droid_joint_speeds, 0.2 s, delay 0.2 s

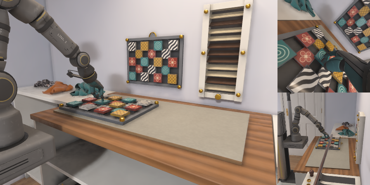R joints -13 6 -15 128 7 15 -7, 457 6 52, -9 0 -100, 100 0 -9, 0, tips 28 66 79, 24 92 102, 5 34 54. Torso joints 477. Base. Camera -126 -616 270, 82 54 -21, 55 -84 -1

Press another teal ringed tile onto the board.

[-0.15, -0.24, -0.14, -0.13, -0.32, 0.36, 0.31, 1.00, 0.000, 0.000, 0.000, 0.006, -0.001, -0.001, 0.000, 0.000, 0.000, -0.001, 0.000, 0.000, 0.00]
